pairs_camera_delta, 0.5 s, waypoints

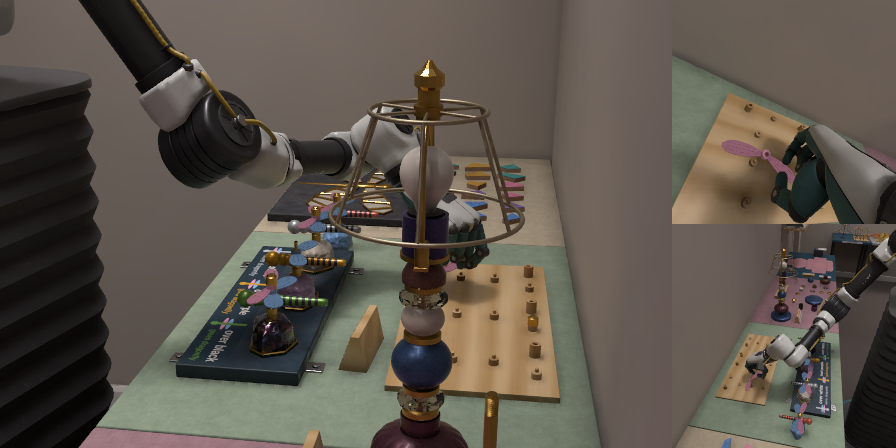R 169 68 1396, 1 95 30, 87 15 -48, 4, tips 18 32 107, 19 59 108, 6 44 64, -10 42 58, -22 41 52. Base. Camera 526, 0 -95 -30

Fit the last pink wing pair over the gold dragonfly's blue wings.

position x=-161 y=-42 z=-86 rotation rx=+0.3 ry=-5.6 rz=-2.1 grip=-4 thumb thumb_x=-1 thumb_y=+3 thumb_z=-2 index index_x=+1 index_y=-5 index_z=-2 middle middle_x=+0 middle_y=+0 middle_z=+0 ring ring_x=+0 ring_y=+0 ring_z=+0 little little_x=+1 little_y=-1 little_z=+1 | base forward=+0 left=+0 turn_left=+0.0
